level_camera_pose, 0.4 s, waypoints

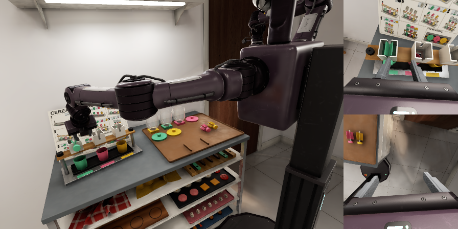R 540 144 1182, 0 100 0, 73 0 68, 110. L -439 347 708, -38 77 51, 80 0 60, 48. Base. Camera 1355, -3 36 93, 100 8 0
R635536546500600500573500568110 L390587427462577551580500560048 B500500500

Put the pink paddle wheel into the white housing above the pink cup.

L422591443466580549582500557048
